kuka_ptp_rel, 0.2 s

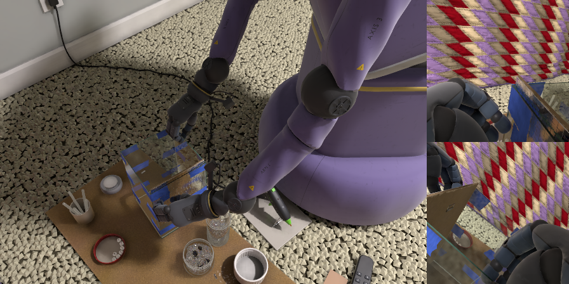R joints 53 -16 -81 29 -40 -21 86, 533 129 246, 15 10 -98, 79 58 18, 0, tips 17 32 104, 26 44 105, 7 44 105. L joints 32 8 9 30 -38 27 92, 558 310 201, 46 -56 -69, -79 -61 -3, 16, tips 17 -25 105, 26 -56 107, 7 -56 107. Torso joints 16. Camera 457 747 942, -1 -65 -76, -100 2 0

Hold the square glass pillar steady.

R: PTP_REL {A1 0.04, A2 -0.30, A3 0.03, A4 -0.62, A5 -0.61, A6 0.25, A7 0.63}
L: PTP_REL {A1 0.09, A2 0.00, A3 0.07, A4 -0.21, A5 0.03, A6 0.11, A7 -0.12}
L: GRIP(15.5)
